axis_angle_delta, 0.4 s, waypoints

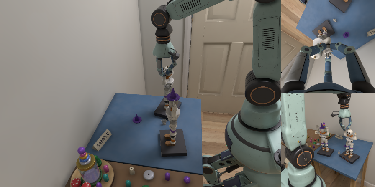R 358 -68 1075, -1 -2 -100, 98 21 -1, 13, tips 0 -13 146, 13 7 146, -14 8 146. Base. Camera 241 736 1549, 23 -78 -59, -97 -23 -8

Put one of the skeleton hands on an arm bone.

position: 0.0 0.0 -0.6; rotation: 0.09 -0.38 -0.92 0.1; gripper: 0.0; thumb: 0.0 0.4 -0.2; index: -0.6 -0.3 -0.3; middle: 0.6 -0.3 -0.3
